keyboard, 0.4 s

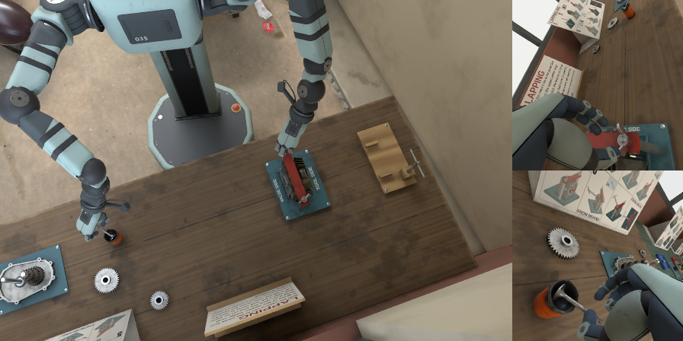R -485 1258 228, 2 100 0, -59 1 -81, 8, tips 14 25 91, 15 54 92, 5 37 62, -8 34 56. L 59 1155 449, 1 100 0, 50 -1 87, 25, tips 12 -20 104, 20 -59 105, 5 -58 105, -9 -34 55. Base. Camera 1335, -2 95 31, 100 2 0

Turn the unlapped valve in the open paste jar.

R> a1 f7 s1 j1 L> x1
